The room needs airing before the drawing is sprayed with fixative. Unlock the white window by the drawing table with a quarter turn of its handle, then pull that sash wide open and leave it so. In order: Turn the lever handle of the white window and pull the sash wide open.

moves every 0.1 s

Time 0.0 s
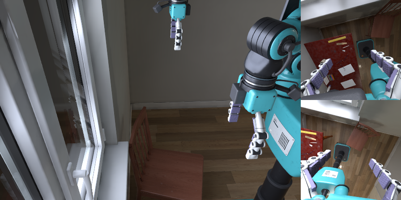C535 R526591482500600500494500600116e634530491 L558603358500600500494500600116e656526399

R502499501 L501498501
R502501501 L502501501
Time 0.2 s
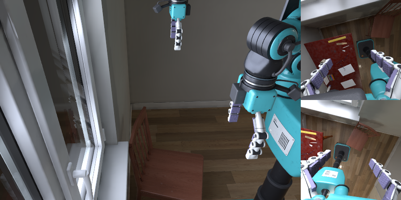C535 R526592482500600500494500600116e634530491 L558603358500600500494500600116e656526399

R501507501e497510500 L502507501e497509499
R501516500e497519500 L502516501e497518499
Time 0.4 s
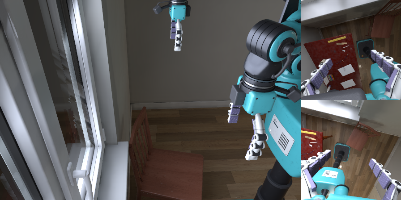C535 R526593482500600500494500600116e634531491 L558605358500600500494500600116e656526399

R501525500e497526500 L501525501e497525499
R501528500e497526500 L501528500e496526499
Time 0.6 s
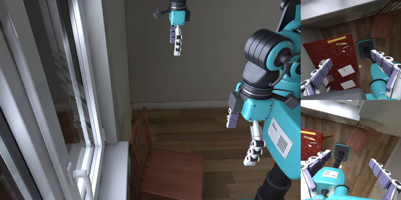C535 R526599482500600500494500600116e634535491 L558610358500600500494500600116e656531399

R501527501e498525500 L501527500e497525499
R502523501e498525500 L501523500e497524499
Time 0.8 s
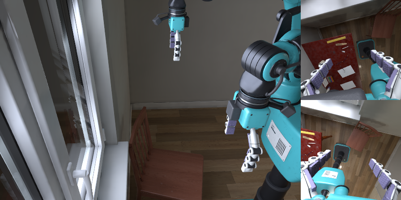C535 R526604482500600500494500600116e634540491 L558615358500600500494500600116e656535399

R502522501e498525500 L502522501e497524499
R502520501e497525500 L502520501e498525499
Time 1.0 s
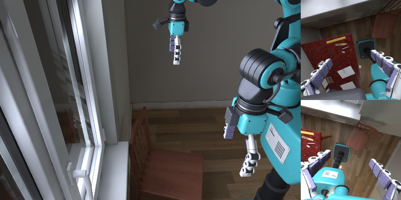C535 R526608482500600500494500600116e634544491 L558619358500600500494500600116e656539399

R502516501e497526500 L502516501e499525500
R501508501
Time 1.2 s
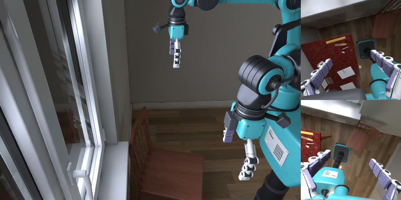C535 R526611482500600500494500600116e634548491 L558623358500600500494500600116e656544399

hold
hold
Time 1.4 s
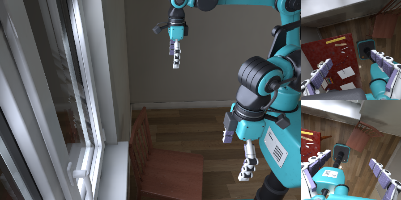C535 R526611482500600500494500600116e633550491 L558623358500600500494500600116e656546399

hold
hold
hold
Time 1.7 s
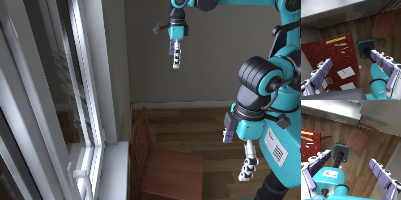C535 R526611482500600500494500600116e634550491 L558623358500600500494500600116e656546399

R502499509500502500500 L494501501500500503460
R503499518500504500500 L487503500500500506460
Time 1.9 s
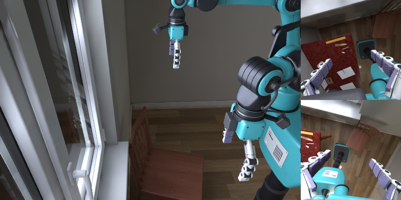C535 R526611483500600500495500600116e634550491 L558623358499600500494500600115e656546399

R504499531500506500500 L478505500499500509460
R505499540500508500500 L471506500499500512460
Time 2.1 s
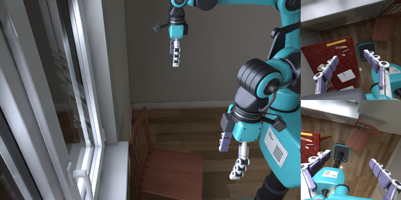C535 R527611487500600500499500600116e634550493 L554624357494600500494500600075e655546399

R508499549500510500500 L464508500499500515500
R510498555500511500500 L459510499499500517500
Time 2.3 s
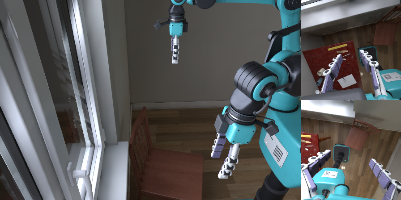C535 R528612496500600500504500600116e635549494 L547626357486599499494500600059e654546399

R513498558500512500500 L457511499499500518500
R516498559500513500500 L456510499499500519500
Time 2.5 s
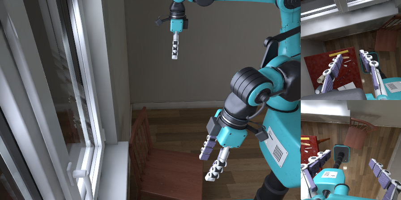C535 R530611506500600499512501599116e637549497 L539628357476597499494500600059e652546398

R518499558501513500500 L457510499499500519500
R520499557501513500500 L457510498499500519500
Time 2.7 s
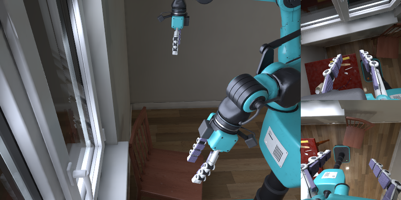C535 R532611517500600499520501598116e638549499 L531630357465594498495500600059e650547397

R523499556501512500500 L457510498499500519500
R525499555501513500500 L457511498499500519500
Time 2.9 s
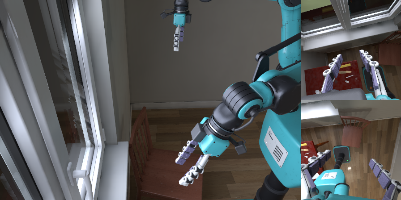C535 R536611527500600499528501596116e640548500 L523633356454589498494500600059e647548396

R527498554501513500500 L457511499499500519500
R529498552501513500500 L457510498499500519500
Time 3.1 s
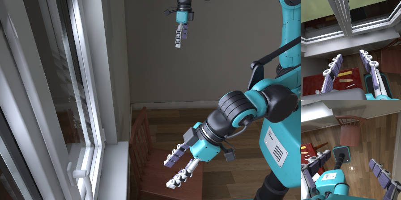C535 R541612537500600499536501593116e642548502 L515635356444583497495500600059e644549395

R531498551501513500500 L457510498499500519500
R533499550501513500500 L457510498499500519500
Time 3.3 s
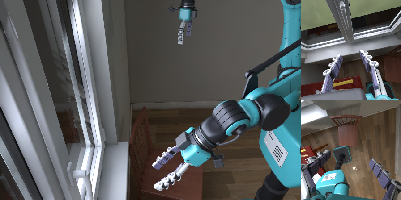C535 R546611546500600499543501590116e645547503 L507637356435576497495500600059e640550393

R536499549501513499500 L457511498499500519500
R538499547500513499500 L457511498499500518500
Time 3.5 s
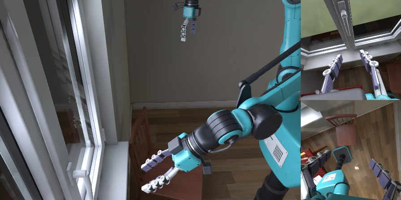C535 R552611556500600499551501586116e647547504 L498639355427568496495500600059e635553392

R540499545500513499500 L456512498499500518500
R540499543501513500500 L456512498499500518500
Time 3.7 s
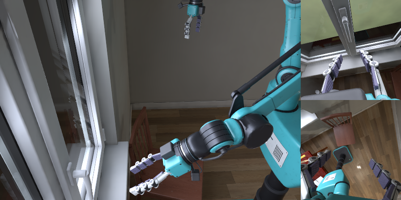C535 R559612564500600499558501582116e648547505 L490642355420560496495500600059e628556390

R538498537501512500500 L460512498499499517500
R535498531501511500500 L465511498499499514500
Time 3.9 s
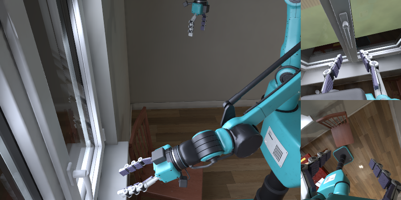C535 R566612572499600499564501577116e651546505 L482644355414551495494500600059e622561388

R528498523501508499500 L473509498499500510500
R521499517501506499500 L480507498
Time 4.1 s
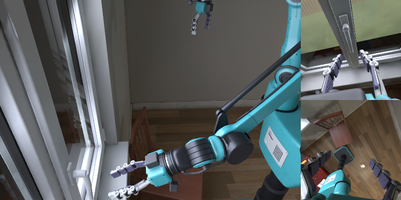C535 R571612576499600499568501573116e652546505 L476646355411544495494500600059e617565387

R513499509 L489503498500500503500
L496500499
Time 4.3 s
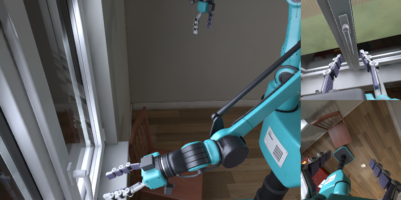C535 R574612579500600500570500571116e653546506 L473648354410543495494500600059e614567386

R503498500
hold
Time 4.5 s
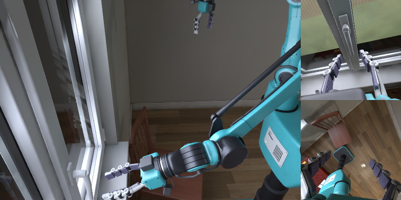C535 R574612579500600500570500571116e653546506 L473648354409542495494500600059e614567386

hold
hold
hold
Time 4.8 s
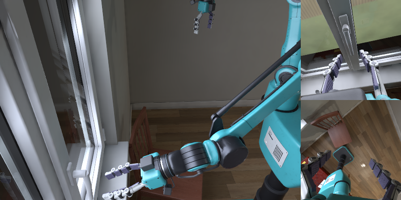C535 R574612579500600500570500571116e653546506 L473648354409542495494500600059e614567386

R502498499 L502498499
R502497499 L503497499
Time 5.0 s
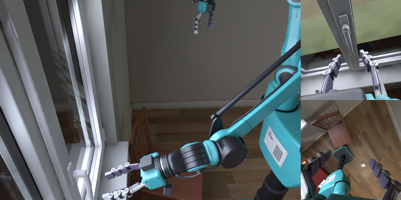C535 R574612579500600500570500571116e653546506 L473648354409542495494500600059e614567386

hold
hold
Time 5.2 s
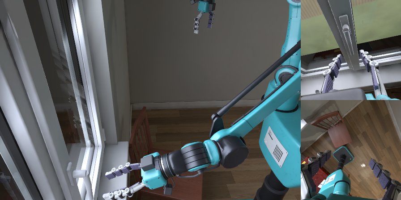C535 R574611579500600500570500571116e653546505 L474647354409542495494500600059e614567386

L501498499
hold
hold
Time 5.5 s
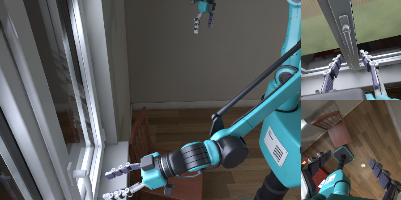C535 R574611579500600500570500571116e653546505 L474647354409542495494500600059e614567386

L489504499500500500479
L476510498
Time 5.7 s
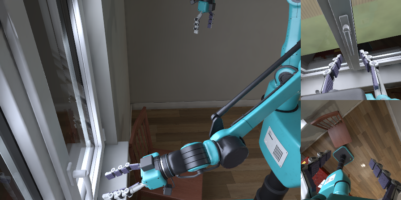C535 R574611579500600500570500571116e653546505 L473648354409542495494500600059e614567386

L463515498
L460517497
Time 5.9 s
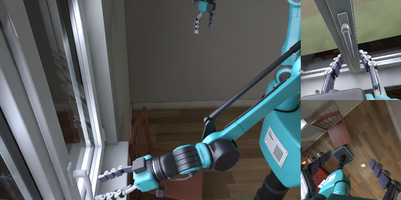C535 R574611579500600500570500571116e653546505 L466650354409542495494500600045e609572385

L466515498
L476510499
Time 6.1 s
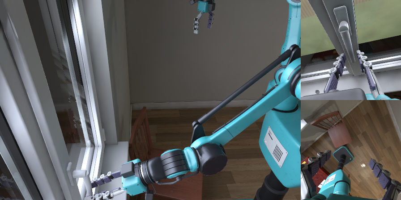C535 R574611579500600500570500571116e653546505 L459654353410542495494500600038e604578384

L488504500
hold
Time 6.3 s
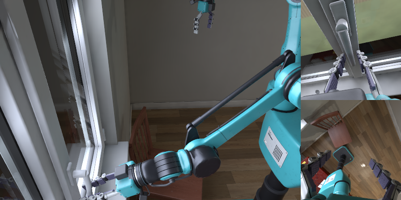C535 R574611579500600500570500571116e653546505 L455655353410542495494500600038e602580384

hold
hold
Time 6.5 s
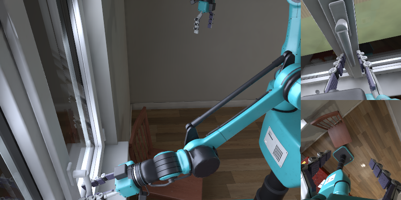C535 R574611579500600500570500571116e653546505 L455655353409542495494500600038e602581384

hold
L501499499500500500462
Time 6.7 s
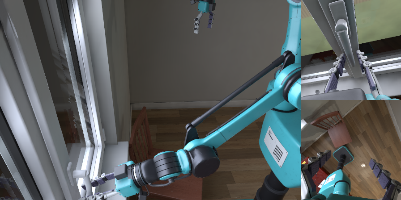C535 R574611579500600500570500571116e653546505 L455655353409542495494500600038e602581384

hold
R502498499
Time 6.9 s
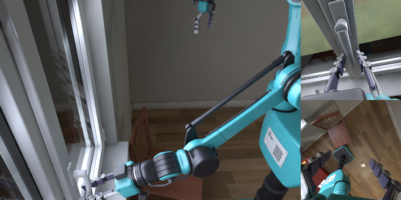C535 R574611579500600500570500571116e653546505 L455656353410542495494500600028e602581384

hold
hold
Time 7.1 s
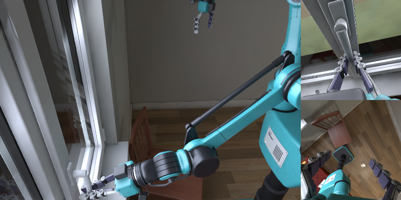C535 R574611579500600500570500571116e653546505 L455656353410542495494500600016e602581384

hold
L501498499501500500500
L501497503506500501500
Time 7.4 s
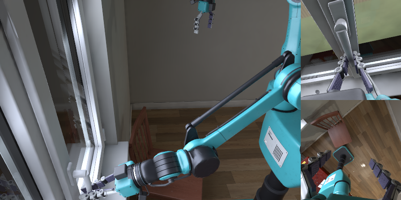C535 R574611579500600500570500571116e653546505 L455656353410542495494500600016e602581384

L501497508512500501500
L501496514519500501500
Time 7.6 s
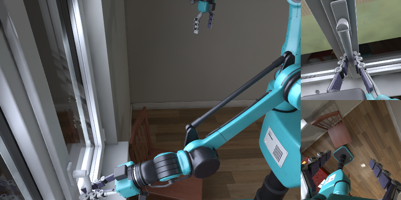C535 R574611578500600500570500571116e653546505 L455655353409542497494494600017e602581384

L500495520524500501500
L500494525527501501500
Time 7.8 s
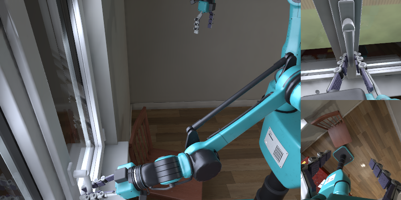C535 R574611577500600500570500571116e653546505 L456655354409541502493481598019e602581383

L498492531527501502500
L498490535527502502500
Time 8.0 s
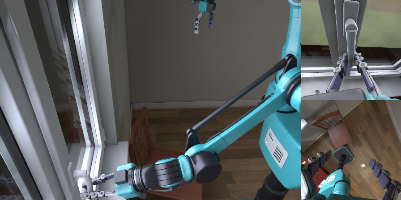C535 R574611577500600500570500571116e653546505 L455655356409540507493467594020e602581382

L498487535527502502500
L499484534528502502500
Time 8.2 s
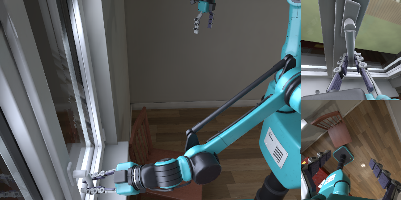C535 R574611577500600500570500571116e653546505 L455654360408537514494453588019e602581382

L500482532527502502500
L500480529527502502500
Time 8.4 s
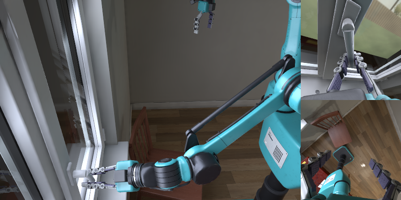C535 R574611578500600500570500571116e653546506 L455652364408534519494440580018e602581382

L500479525526501502500
L500477523526501503500
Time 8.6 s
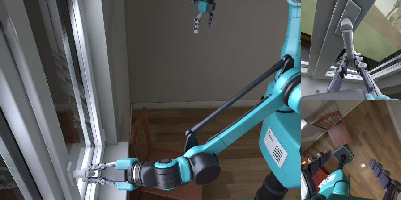C535 R574611578500600500570500571116e653546505 L454650367408531524495429570017e601582382

L500476521526501503500
L500474519527501503500
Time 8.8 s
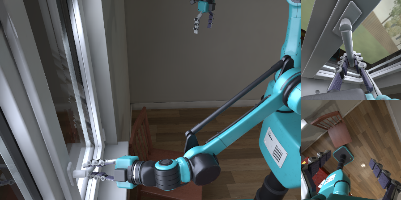C535 R574611578500600500570500571116e653546505 L454648370408526528495419559017e601582382

L501474517527501503500
R504499503 L501473515526501503500
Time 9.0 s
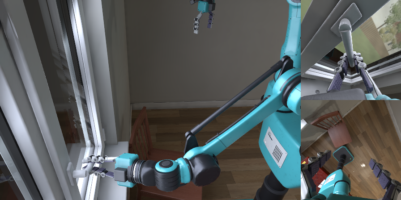C535 R574611578500600500570500571116e653546505 L454645372407520532496411546017e601582382

L501473513526500503500
R504499503 L501467511526500503500
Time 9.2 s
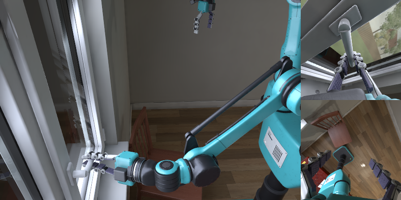C535 R574611578500600500570500571116e653546505 L454642373407515535497405532017e601583381

L501466509526500503500
L501467506526500503500
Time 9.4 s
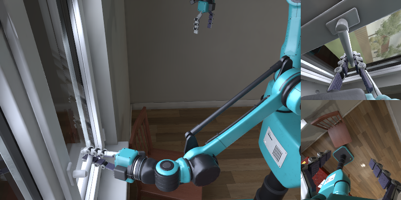C535 R574611578500600500570500571116e653546505 L454638375407508536498402517016e601583382

L501471503524500503500
L502477502517500502500
